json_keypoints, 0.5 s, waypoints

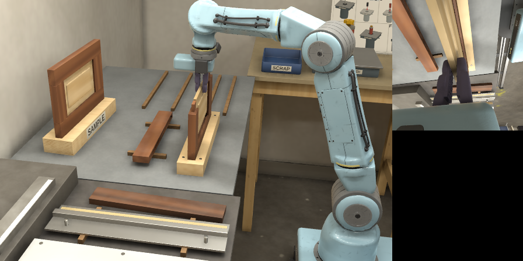R 480 -163 1006, 2 -6 -100, -100 0 -2, 7. Base. Camera 300 1090 1503, 14 -88 -44, -99 -16 2
{"arm": {"points": [477.4, -156.3, 1125.6, 493.4, -163.5, 1006.1, 466.3, -163.4, 1005.6]}, "base": [0.0, 0.0, 0.000]}

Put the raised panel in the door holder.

{"arm": {"points": [477.6, -156.7, 1105.4, 489.7, -163.4, 985.8, 469.6, -163.3, 985.5]}, "base": [0.0, -0.1, 0.000]}
